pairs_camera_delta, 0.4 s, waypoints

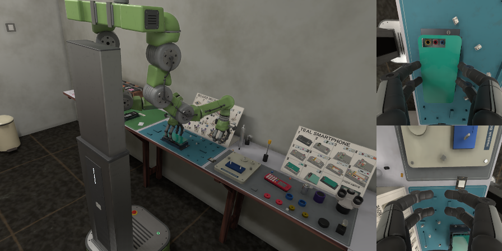R 196 97 1420, -8 89 45, -64 30 -71, 18, tips 19 -17 131, 18 17 131, -18 17 130, -18 -17 131. L -93 68 1543, -6 89 44, 65 -30 70, 71, tips 19 43 147, 18 -44 147, -18 -43 147, -18 43 147. Base. Camera 807, 7 -89 -45

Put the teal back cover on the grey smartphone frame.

R: grip=+1 thumb thumb_x=+0 thumb_y=+0 thumb_z=+0 index index_x=+0 index_y=+0 index_z=+0 middle middle_x=+0 middle_y=+0 middle_z=+0 ring ring_x=+0 ring_y=+0 ring_z=+1 | L: position x=+1 y=+2 z=+3 rotation rx=-0.5 ry=+0.1 rz=-0.2 grip=-15 thumb thumb_x=+0 thumb_y=-8 thumb_z=-1 index index_x=+0 index_y=+14 index_z=-1 middle middle_x=+0 middle_y=+14 middle_z=-1 ring ring_x=+0 ring_y=-14 ring_z=-1 | base forward=+0 left=+0 turn_left=+0.0
